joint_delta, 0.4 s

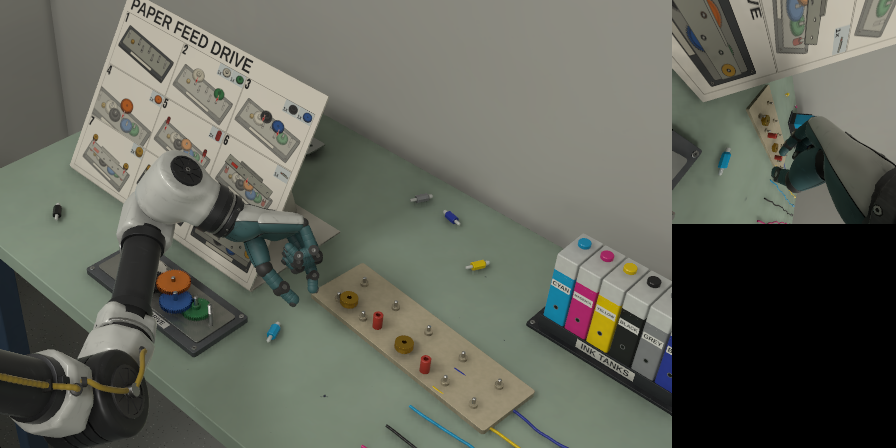R joints 25 30 73 -30 -94 25, 405 -599 85, -57 -41 -71, 57 -82 2, 9, tips 15 29 125, 16 63 125, 6 44 75, -10 41 66, -21 39 60. Torso joints 348. Base. Camera -624 -478 1042, 77 -12 -63, -12 -99 5

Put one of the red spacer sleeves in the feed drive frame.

R435634484638560527499t500500500i500501500m500500500r500500501l500500501 B500500500
